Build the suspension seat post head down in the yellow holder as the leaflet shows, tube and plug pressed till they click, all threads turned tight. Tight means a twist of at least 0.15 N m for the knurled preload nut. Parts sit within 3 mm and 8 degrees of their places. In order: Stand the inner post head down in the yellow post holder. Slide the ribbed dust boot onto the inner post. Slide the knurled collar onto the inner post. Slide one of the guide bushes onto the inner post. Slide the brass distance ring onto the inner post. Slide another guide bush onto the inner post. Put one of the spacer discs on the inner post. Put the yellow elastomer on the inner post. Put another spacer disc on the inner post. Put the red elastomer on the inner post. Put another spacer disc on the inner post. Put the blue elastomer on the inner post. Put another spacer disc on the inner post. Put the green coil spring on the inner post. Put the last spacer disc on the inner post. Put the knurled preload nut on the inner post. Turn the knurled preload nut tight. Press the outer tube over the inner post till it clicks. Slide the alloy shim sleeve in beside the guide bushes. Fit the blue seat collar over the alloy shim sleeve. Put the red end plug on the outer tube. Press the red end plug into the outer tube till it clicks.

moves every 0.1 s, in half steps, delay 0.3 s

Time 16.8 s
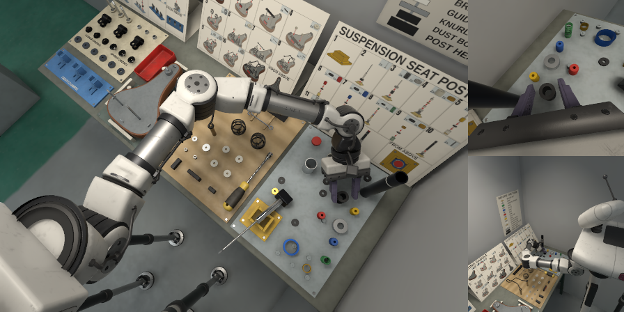C571 R558688276510571430401500486046e465625327

R500500500
R500500500500500500460
R500500500500500500460
R500500500500500500460
hold
R500500500500500500464
Re502494500
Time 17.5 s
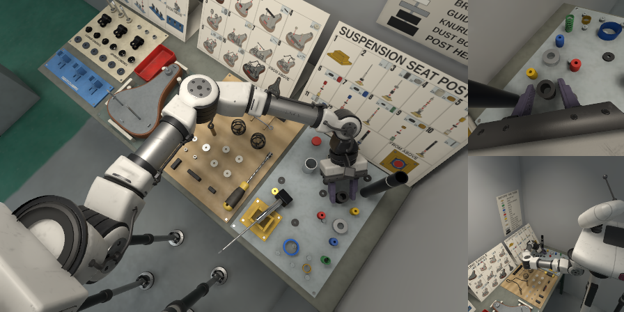C571 R558691276510571430401500486044e465627327

hold
hold
hold
hold
hold
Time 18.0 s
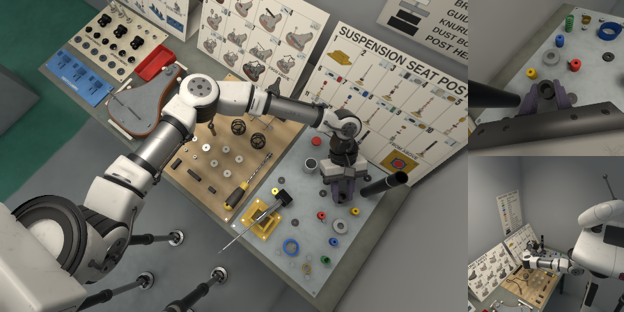C571 R558691276510571430401500486029e466626327

hold
R500488500
R496472501
R484456503
R466446504e467466522
R448432505e448456530
R434420506e437450532
R425414503e426448532
